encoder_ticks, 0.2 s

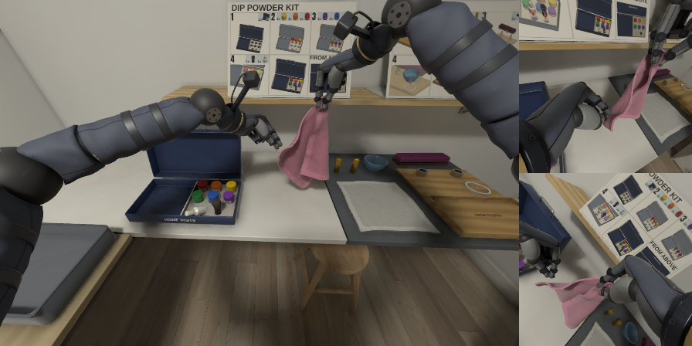R joints 109 43 -71 83 83 -81 23, 622 -206 360, 15 6 -99, 93 32 16, 0, tips 13 40 125, 23 48 124, 8 52 127, -10 43 56, -22 42 51. L joints 101 24 -85 87 88 -45 72, 600 -91 256, -14 -69 -72, -98 20 -1, 0, tips 8 -48 122, 17 -53 126, 5 -41 76, -10 -43 56, -22 -42 51. Torso joints 570. Base. Head -4 36. Camera 137 -6 497, 80 -6 -59, -7 -100 0
3292,2537,1245,2990,2995,1128,2307,0,13,40,125,23,48,124,8,52,127,-10,43,56,-22,42,51,3195,2318,1077,3033,3049,1536,2865,0,8,-48,122,17,-53,126,5,-41,76,-10,-43,56,-22,-42,51,570,0,0,2048,2003,2461

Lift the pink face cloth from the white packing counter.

3297,2537,1244,2989,2987,1126,2308,0,22,87,96,17,30,114,3,26,110,-10,42,56,-21,42,51,3193,2321,1073,3035,3049,1532,2865,79,11,4,126,22,-101,126,5,-98,127,-9,-40,63,-21,-40,57,570,0,0,2048,2002,2461
